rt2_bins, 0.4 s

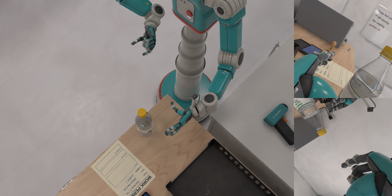R 328 15 263, 99 -3 14, 3 100 0, 32, tips 9 2 82, 10 60 82, 4 28 49, -7 26 44, -15 25 40. L 411 235 149, 57 -81 -9, -82 -58 0, 63, tips 10 25 69, 14 -88 71, 3 -88 71, -8 -88 68, -21 -83 54. Camera 651 484 1155, -22 -32 -92, -73 68 -7

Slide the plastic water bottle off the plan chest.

0 128 128 128 128 128 128 126 128 128 128 128 128 128 128 128 128 128 128 128 128 128 128 148 110 115 128 128 128 0 128 128 128 128 128 128 128 128 128 128 128 128 128 128 128
